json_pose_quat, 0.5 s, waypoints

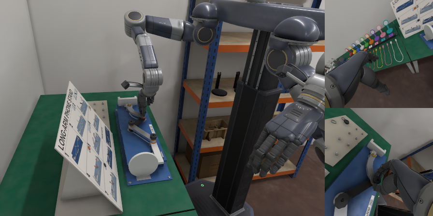R 363 -214 95, -1 0 -100, -28 -96 0, 24, tips 15 24 125, 24 63 126, 6 64 125, -9 40 66, -21 39 59. L 337 398 279, 0 0 -100, -100 0 0, 96, tips 15 12 123, 21 -106 124, 4 -106 125, -13 -107 122, -28 -104 102. Base. Camera 781 629 613, -47 -75 -47, -87 50 6
{"right": {"position": [0.363, -0.214, 0.095], "rotation": [0.000, 0.990, -0.141, -0.003], "gripper": 0.024, "thumb": [0.015, 0.024, 0.125], "index": [0.024, 0.063, 0.126], "middle": [0.006, 0.064, 0.125], "ring": [-0.009, 0.040, 0.066], "little": [-0.021, 0.039, 0.059]}, "left": {"position": [0.337, 0.398, 0.279], "rotation": [0.000, 0.708, -0.706, -0.002], "gripper": 0.096, "thumb": [0.015, 0.012, 0.123], "index": [0.021, -0.106, 0.124], "middle": [0.004, -0.106, 0.125], "ring": [-0.013, -0.107, 0.122], "little": [-0.028, -0.104, 0.102]}, "base": [0.000, 0.000, 0.000]}

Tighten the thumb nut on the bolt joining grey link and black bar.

{"right": {"position": [0.362, -0.214, 0.094], "rotation": [0.001, 0.854, -0.520, -0.001], "gripper": 0.006, "thumb": [0.016, 0.037, 0.121], "index": [0.023, 0.058, 0.123], "middle": [0.006, 0.055, 0.122], "ring": [-0.009, 0.040, 0.061], "little": [-0.020, 0.040, 0.055]}}
